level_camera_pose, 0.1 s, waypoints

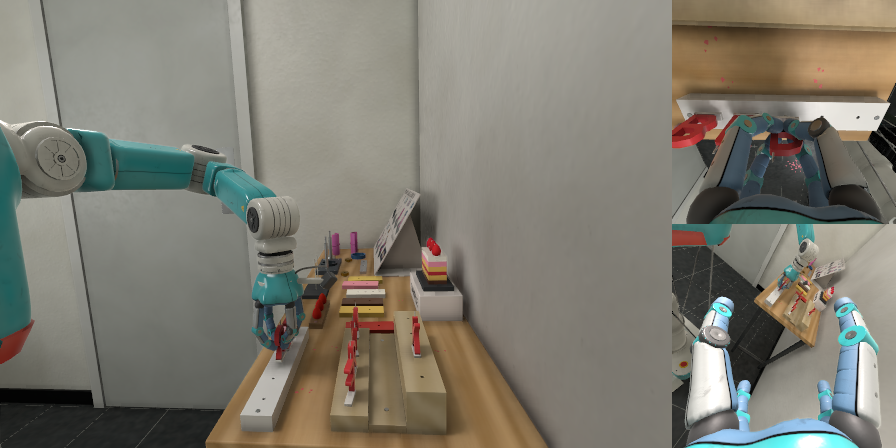R -101 26 -4, 3 43 90, 99 11 -8, 126, tips 0 -73 123, 72 0 123, 0 72 123, -72 0 123. L -107 280 557, 0 100 -1, 65 -1 -76, 8, tips 0 8 122, 10 0 119, 0 -13 121, -14 0 121. Camera 340, -1 14 99, 100 5 0
R475507249503543590599511492126t500500500i500500500m500500500r500500500 L473570389500600499565499424008t500500500i500500500m500500500r500500500

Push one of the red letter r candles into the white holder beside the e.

L473573389499600498568499426000t499486490i487505492m496515492r520504488
